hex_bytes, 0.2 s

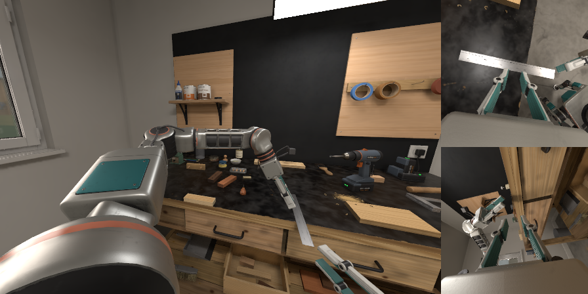R 277 369 317, -26 0 97, 0 100 0, 35. L 260 310 502, 47 87 -14, -29 0 -96, 32. Camera 370, 0 20 98, 100 0 0

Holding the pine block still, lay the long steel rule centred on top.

800800800800800800C2361A81F67A8027ED7FDB20
